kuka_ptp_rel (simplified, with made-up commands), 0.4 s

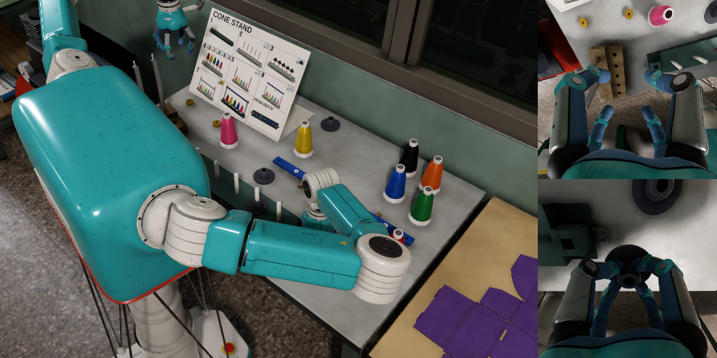R joints 62 59 -79 119 -108 76 17, 366 -232 81, 0 -1 -100, -54 -84 1, 21, tips 0 -15 122, 18 0 122, 0 20 122, -17 0 122. L joints 68 95 -51 120 -73 95 -5, 360 392 326, 1 0 -100, 66 -75 0, 58, tips 0 35 123, 35 0 123, 0 -36 123, -36 0 123. Torso joints 504. Base. Camera -171 -786 1116, 40 56 -72, 81 -59 -1

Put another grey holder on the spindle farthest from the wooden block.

R: PTP_REL {A1 9.30, A2 -8.02, A3 3.48, A4 1.47, A5 7.74, A6 7.65, A7 9.48}
R: GRIP(6.5)
L: PTP_REL {A1 -0.14, A2 0.00, A3 -0.07, A4 0.09, A5 -0.12, A6 -0.17, A7 0.02}
L: GRIP(57.8)
SET_torso({t1 1.2})
